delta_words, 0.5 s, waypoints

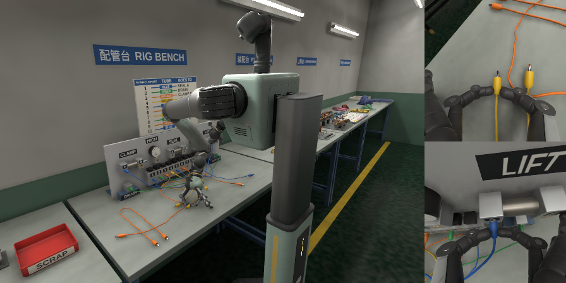R -30 477 1487, -43 79 44, 71 0 70, 7, tips 0 -15 129, 23 104 127, 0 10 131, -23 103 129. L -123 631 979, -18 74 -65, -92 11 39, 7, tips 0 16 129, 23 -103 128, 0 -9 131, -23 -104 127. Base. Camera 637, -1 29 96, 100 2 0

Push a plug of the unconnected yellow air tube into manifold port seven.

R left 4 up 2 away 5 tipaway 0 close 7t500508495i500500501m500486492r500500500 L left 2 up 16 away 4 tipaway 1 cw 1 tipright 1 close 7t500487493i500500500m500520486r500504504 B500500500
